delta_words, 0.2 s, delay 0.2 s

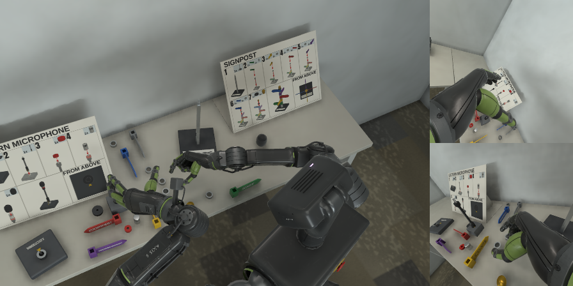R -57 1462 837, -62 64 -45, -61 -2 79, 30, tips 15 16 124, 15 77 126, 6 44 74, -10 40 66, -21 39 60. L -154 1097 630, -26 35 90, 96 -1 28, 96, tips 15 12 123, 21 -106 124, 4 -106 125, -13 -107 122, -28 -104 102. Base. Camera 1590, 4 83 56, 100 -5 0

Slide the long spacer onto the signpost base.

R left 17 down 43 near 2 tipnear 1 ccw 4 open 1t500499500i500500500m500500500r500500499l500499500 L right 0 tipaway 0
